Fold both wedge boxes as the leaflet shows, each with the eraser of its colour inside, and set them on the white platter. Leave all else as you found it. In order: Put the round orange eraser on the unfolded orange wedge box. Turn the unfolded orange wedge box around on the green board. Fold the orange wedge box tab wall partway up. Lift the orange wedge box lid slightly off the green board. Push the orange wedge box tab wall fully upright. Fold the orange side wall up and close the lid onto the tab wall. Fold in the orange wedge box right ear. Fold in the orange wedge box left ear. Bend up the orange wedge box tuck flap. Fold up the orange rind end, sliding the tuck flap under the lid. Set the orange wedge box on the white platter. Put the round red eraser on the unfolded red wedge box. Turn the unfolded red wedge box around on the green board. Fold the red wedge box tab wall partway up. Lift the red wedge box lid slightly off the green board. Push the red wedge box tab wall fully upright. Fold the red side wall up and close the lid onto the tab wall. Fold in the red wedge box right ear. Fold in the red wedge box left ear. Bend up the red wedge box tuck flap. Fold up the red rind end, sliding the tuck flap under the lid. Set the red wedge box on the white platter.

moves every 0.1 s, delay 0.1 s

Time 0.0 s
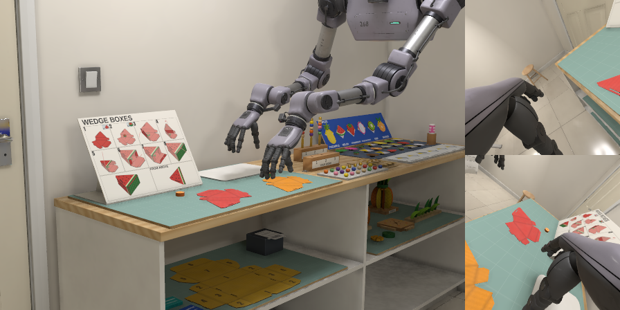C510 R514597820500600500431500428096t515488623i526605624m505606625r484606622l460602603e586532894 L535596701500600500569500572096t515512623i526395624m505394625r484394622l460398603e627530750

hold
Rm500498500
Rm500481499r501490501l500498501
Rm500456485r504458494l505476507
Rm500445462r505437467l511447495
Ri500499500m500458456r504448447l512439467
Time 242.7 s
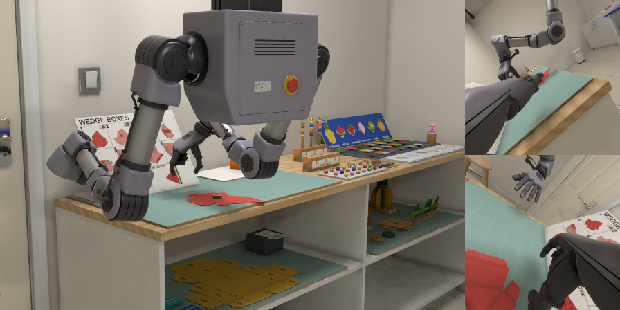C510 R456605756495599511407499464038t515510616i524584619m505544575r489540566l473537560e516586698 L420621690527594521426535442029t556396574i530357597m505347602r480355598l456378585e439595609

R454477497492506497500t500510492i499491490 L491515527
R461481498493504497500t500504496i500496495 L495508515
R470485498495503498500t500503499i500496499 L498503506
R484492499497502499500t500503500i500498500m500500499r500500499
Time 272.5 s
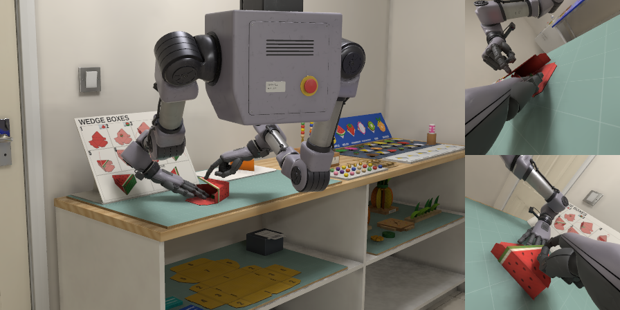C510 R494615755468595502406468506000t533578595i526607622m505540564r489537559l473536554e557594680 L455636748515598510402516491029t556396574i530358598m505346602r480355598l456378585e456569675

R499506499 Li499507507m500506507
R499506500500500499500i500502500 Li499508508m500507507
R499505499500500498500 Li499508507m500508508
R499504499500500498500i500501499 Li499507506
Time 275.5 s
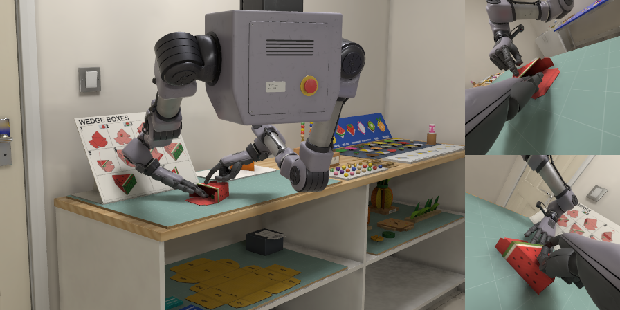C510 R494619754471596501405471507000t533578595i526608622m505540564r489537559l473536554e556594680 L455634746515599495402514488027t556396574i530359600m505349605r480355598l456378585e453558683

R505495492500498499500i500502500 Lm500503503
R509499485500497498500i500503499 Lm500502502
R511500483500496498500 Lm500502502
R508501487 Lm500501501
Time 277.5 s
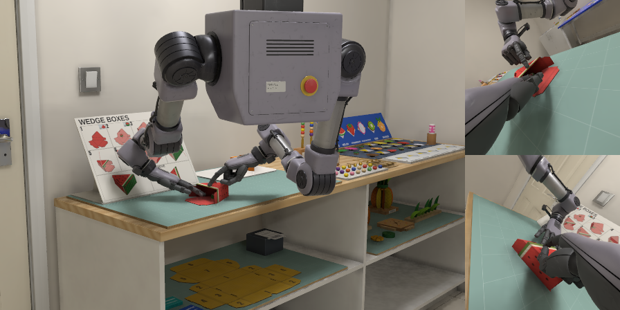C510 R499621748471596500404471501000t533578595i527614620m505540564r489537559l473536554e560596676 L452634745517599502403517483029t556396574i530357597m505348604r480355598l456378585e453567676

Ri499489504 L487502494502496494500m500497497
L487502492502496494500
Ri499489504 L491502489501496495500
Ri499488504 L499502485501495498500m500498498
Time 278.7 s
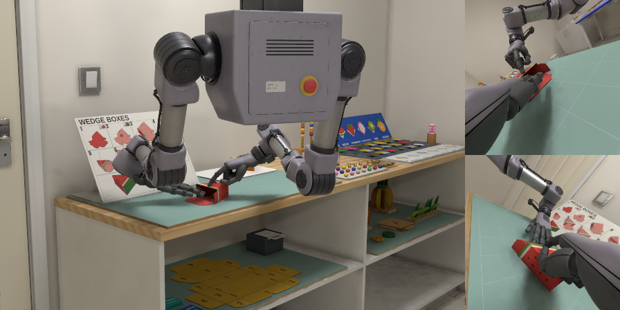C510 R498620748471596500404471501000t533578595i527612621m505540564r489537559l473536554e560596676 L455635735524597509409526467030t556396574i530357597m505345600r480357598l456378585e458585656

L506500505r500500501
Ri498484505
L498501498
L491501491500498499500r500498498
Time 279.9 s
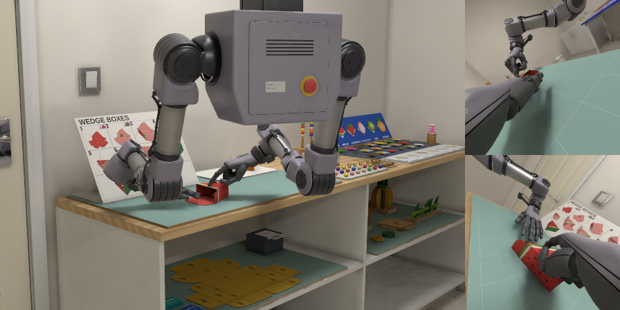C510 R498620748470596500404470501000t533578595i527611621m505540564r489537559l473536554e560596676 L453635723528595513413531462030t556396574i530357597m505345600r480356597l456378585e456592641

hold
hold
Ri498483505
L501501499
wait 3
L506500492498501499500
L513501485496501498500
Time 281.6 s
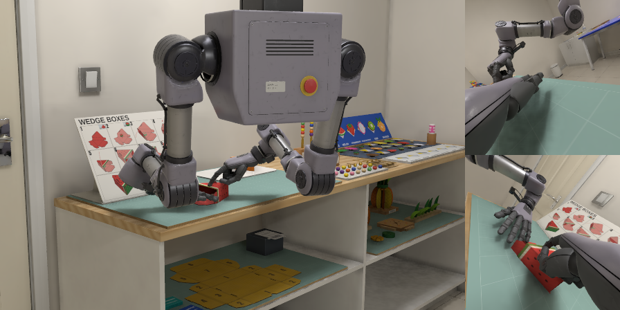C510 R498620748470596500404470501000t533578595i526610621m505540564r489537559l473536554e560596676 L469635714536593497413533462030t556396574i530357597m505345600r480356597l456378585e468594639

L496501509
L491501508m500501502
L490500509
L492500511
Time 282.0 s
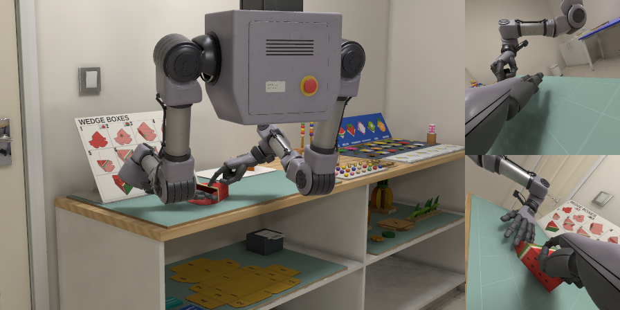C510 R498620748470595500405470501000t533578595i526610621m505540564r489537559l473536554e560596676 L466635717536593497413533462030t556396574i530357597m505346601r480356597l456378585e465593642

L495500512m500500499
L498500513
Ri498482504 L502500513
L506500512m500501500
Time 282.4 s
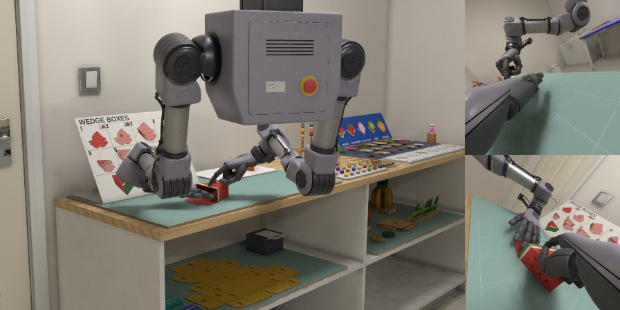C510 R498620748470595500405470501000t533578595i526610621m505540564r489537559l473536554e560596676 L465635722536593497413533463029t556396574i530357597m505347602r480356597l456378585e463591647

L508500509m500501501
L508500506
L506501503m500499499
L502501499m500499499
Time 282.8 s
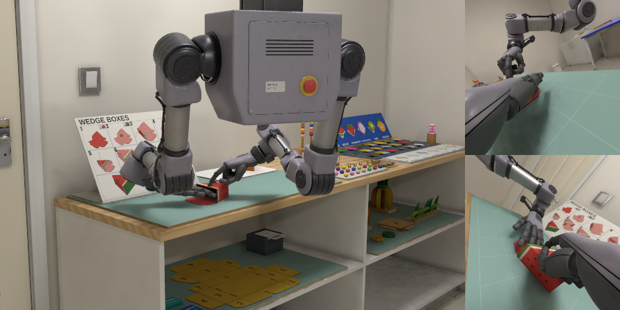C510 R498620748470595500405470501000t533578595i526609621m505540564r489537559l473536554e560596676 L467635726537593497414533462028t556396574i530357597m505349603r480356597l456378585e464589650

L495501493502499501500
L487501488505498501500m500499499
Ri498483505 L479502484507498501500
Ri498483505 L473503483508497501500
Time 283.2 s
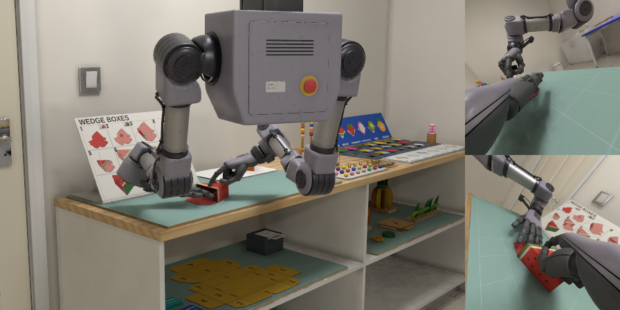C510 R498620748470596500404470501000t533578595i526610621m505540564r489537559l473536554e560596676 L463635723536593502414534462029t556396574i530357597m505348602r480356597l456378585e463591647

L470504484508497500500m500499500
Ri498483505 L469506486507497500500
L476510493505498500500
L486514499
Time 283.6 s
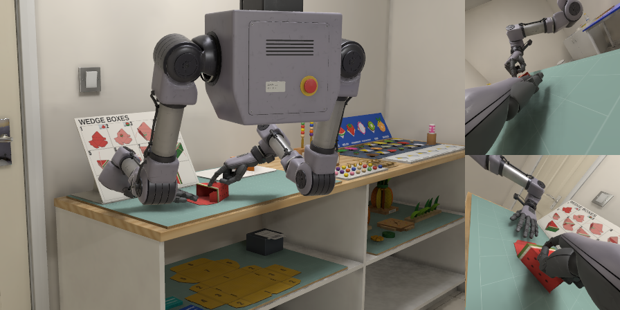C510 R498620748470595500405470501000t533578595i526610622m505540564r489537559l473536554e560596676 L450638718534593515415537462029t556396574i530357597m505346602r480356597l456378585e452593636

L495510502
Ri498484504
hold
hold
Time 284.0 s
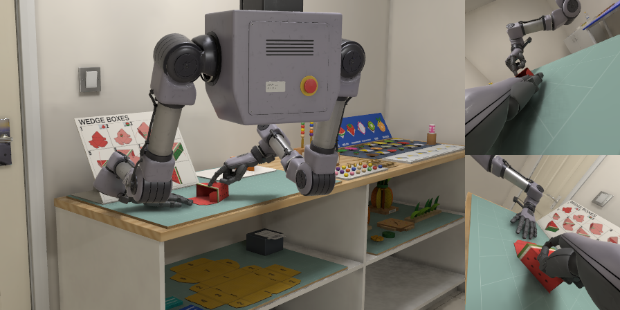C510 R498620748470595500405470501000t533578595i526610621m505540564r489537559l473536554e560596676 L448640718534593515415538462029t556396574i530357597m505346602r480356597l456378585e450592637

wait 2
R501502498 L500500500500502500500
R499495499 L499500502500503500500
R498490499
R497488501i499488502
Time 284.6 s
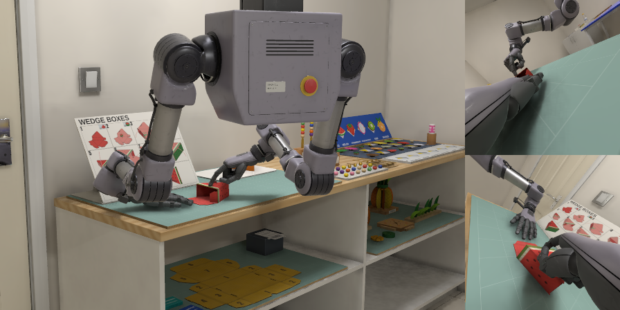C510 R498619748472596500404472501000t533578595i526604623m505540564r489537559l473536554e559596676 L448640719535593514414538464029t556396574i530357597m505346602r480356597l456378585e450592639

R495493509500501500500i499492501
R493499517500502502500i501510497
R493504521500503503500i501515497
R493505520501503503500i501514497
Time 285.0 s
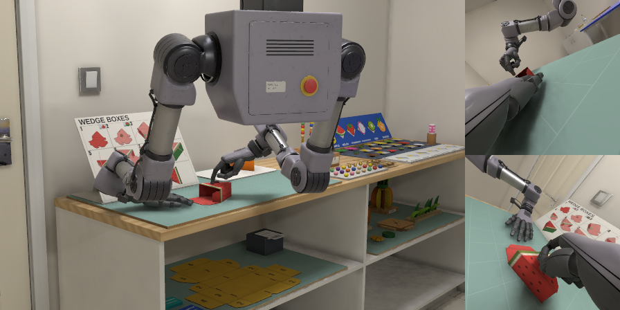C510 R496616751472596500404472502000t533578595i525594625m505540564r489537559l473536554e556595679 L448640719535593514414537465029t556396574i530357597m505346602r480356597l456378585e450591639

R496507512i501508498
R498509505
R500510500500500500500
R500509500
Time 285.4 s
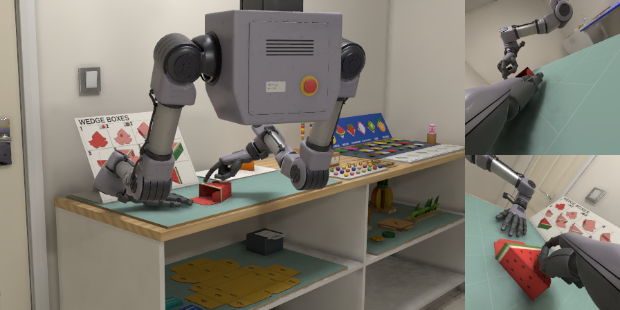C510 R494619757469595501405469505000t533578595i526609622m505540564r489537559l473536554e557594683 L448640719535593514414537465029t556396574i530357597m505346602r480356597l456378585e450591639

R500506502
R500504505
R499503505
R499503505i500497501 L500500500
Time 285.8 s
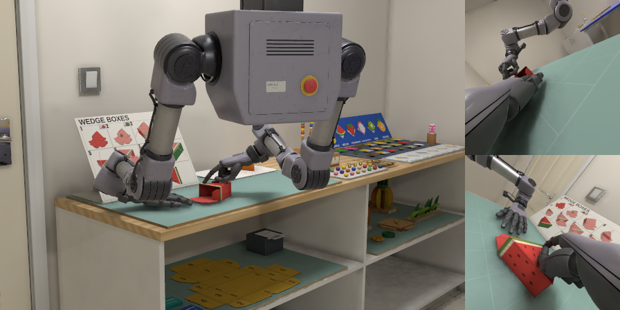C510 R494621758468595501405468505000t533578595i527613620m505540564r489537559l473536554e557593684 L448640719535593514414538465029t556396574i530357597m505346602r480356597l456378585e450591639

R499503505i500496501 L504501503
R499503505 L508501506
R499503504i500496501 L510501508
R500503501i500496502 L509501507
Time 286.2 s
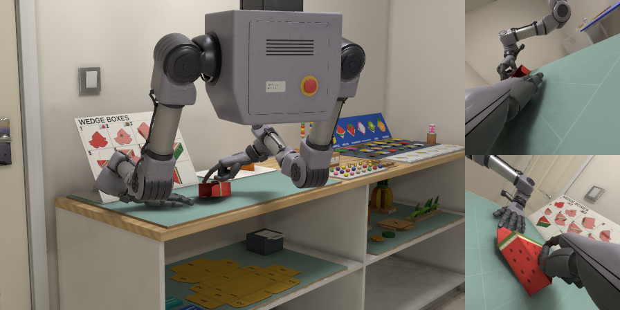C510 R493621760468595501405468504000t533579593i527611620m505540564r489537559l473536554e557593686 L450640720535593514414538465029t556396574i530357597m505346602r480356597l456378585e451591640

R501501498t500498502 L506500504
R501499496t500498503 L502500501
R500494496
R498489496500499501500t500500501i500496501
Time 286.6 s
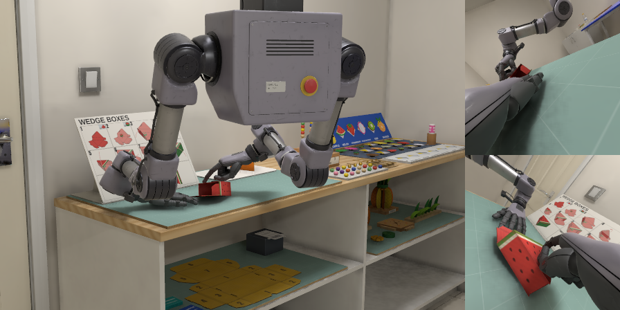C510 R493620760469595501405469505000t533578594i527611621m505540564r489537559l473536554e557593686 L452641722535593514414537464029t556396574i530357597m505346602r480356597l456378585e453591642

R494490492500497504500t500500499i500498500
R490496487500494508500t500501499i500502499
R485500480499492512500
R482501477499491515500
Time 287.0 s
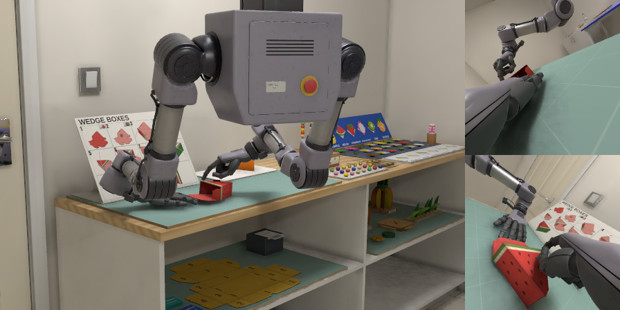C510 R490617756462592499408462499000t533578595i526608622m505540564r489537559l473536554e557593684 L452641722535593514414537465029t556396574i530357597m505346602r480356597l456378585e453591642

R482501477499491515500i500501500
R484501479499491513500
R489504485499494509500
R493507491500496506500
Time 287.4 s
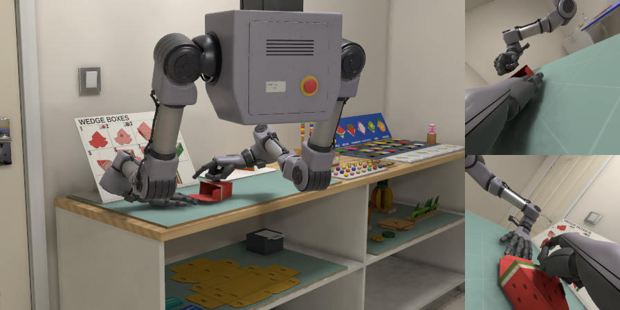C510 R483617747446584493416446490000t533578595i526610621m505540564r489537559l473536554e558594682 L452641722535593514414537464029t556396574i530357597m505346602r480356597l456378585e453591642

R497510496500498503500
R499511498
R500511499
R500510498 Lm500499498
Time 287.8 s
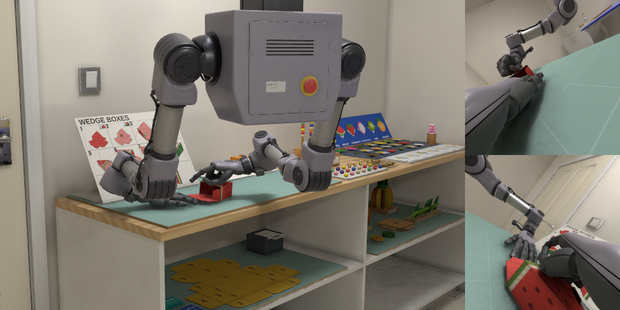C510 R481621744442581490420441487000t533579594i526610621m505540564r489537559l473536554e558594681 L452641722535593514414537464029t556396574i530357597m505347603r480356597l456378585e453591642

R500510498t500499501 Lm500499498
R501511497t500498502 Lr500499499
R502511496t500497502 Lr500499499
R501511496
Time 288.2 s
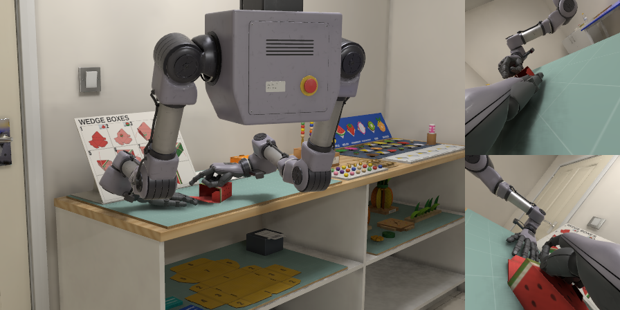C510 R480622744442581491420442487000t532581592i526610621m505541564r489537559l473536554e558594681 L452641722535593514414537465029t556396574i530357597m505348603r480356598l456378585e453591642

Rt500496503 Lr500499500
Rt500495504
Lr500500501
Rt501494505 Lr500499500
